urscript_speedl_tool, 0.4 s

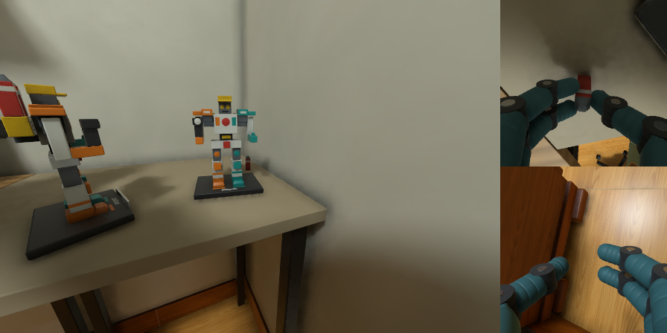R 171 662 -373, -17 78 -60, -57 42 71, 25, tips 0 -22 145, 12 21 147, -12 21 147. L -389 120 173, 0 98 -21, 100 0 -2, 9, tips 0 13 145, 12 -12 146, -12 -13 146. Base. Head 16 17. Camera 937, 0 29 96, 100 0 0

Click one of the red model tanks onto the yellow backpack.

speedl(in_tool([0.000, 0.000, 0.000, 0.00, 0.00, 0.00]), a=5) # right
rq_move(203) # right
set_thumb([0.000, 0.000, 0.000]) # right
set_index([0.000, 0.000, 0.000]) # right
set_middle([0.000, 0.000, 0.000]) # right
speedl(in_tool([-0.001, 0.000, -0.005, 0.00, 0.00, 0.00]), a=5) # left
rq_move(255) # left
set_thumb([0.000, -0.004, -0.001]) # left
set_index([0.000, 0.000, 0.000]) # left
set_middle([0.000, 0.003, -0.002]) # left
set_base([0.000, 0.000, 0.000])
set_head([0.00, 0.00])
